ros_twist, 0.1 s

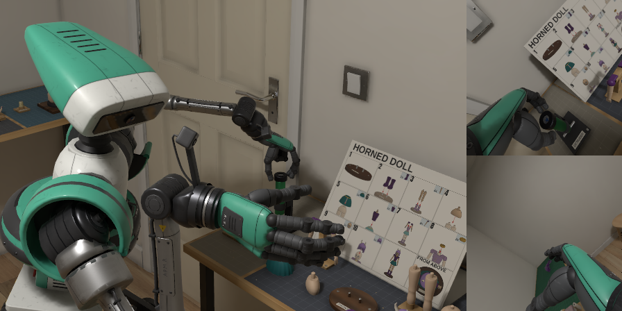R 453 -440 543, 97 24 -3, 24 -97 -5, 96, tips 15 -12 123, 21 106 124, 4 106 125, -13 107 122, -28 104 102. L 482 447 171, 0 -1 -100, -93 -36 0, 45, tips 16 -17 125, 23 -77 126, 6 -76 125, -10 -41 66, -22 -39 59. Base. Camera 319 -1278 1003, 2 91 -41, 100 -2 0

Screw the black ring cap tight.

right_twist: {linear: {x: 0.000, y: 0.000, z: 0.000}, angular: {x: 0.00, y: 0.00, z: 0.00}}
right_gripper: {position: 0.096}
right_thumb: {thumb_x: 0.000, thumb_y: 0.000, thumb_z: 0.000}
right_index: {index_x: 0.000, index_y: 0.000, index_z: 0.000}
right_middle: {middle_x: 0.000, middle_y: 0.000, middle_z: 0.000}
right_ring: {ring_x: 0.000, ring_y: 0.000, ring_z: 0.000}
right_little: {little_x: 0.000, little_y: 0.000, little_z: 0.000}
left_twist: {linear: {x: -0.005, y: 0.000, z: -0.005}, angular: {x: -0.04, y: -0.04, z: 2.03}}
left_gripper: {position: 0.045}
left_thumb: {thumb_x: 0.000, thumb_y: 0.000, thumb_z: 0.000}
left_index: {index_x: 0.000, index_y: 0.000, index_z: 0.000}
left_middle: {middle_x: 0.000, middle_y: 0.000, middle_z: 0.000}
left_ring: {ring_x: 0.000, ring_y: 0.000, ring_z: 0.000}
left_little: {little_x: 0.000, little_y: 0.000, little_z: 0.000}
cmd_vel: {linear: {x: 0.000, y: 0.000}, angular: {z: 0.00}}
